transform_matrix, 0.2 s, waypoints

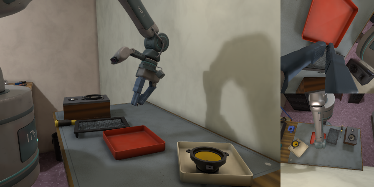R 499 181 939, -38 -14 -92, -86 -31 40, 6. Base. Camera 365 -644 1140, 18 96 -19, 98 -19 -2
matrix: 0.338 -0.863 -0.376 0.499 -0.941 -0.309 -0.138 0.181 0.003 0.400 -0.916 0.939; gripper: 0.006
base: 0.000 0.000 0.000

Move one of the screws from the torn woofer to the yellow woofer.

matrix: 0.394 -0.841 -0.371 0.520 -0.919 -0.357 -0.168 0.129 0.009 0.407 -0.913 0.937; gripper: 0.004
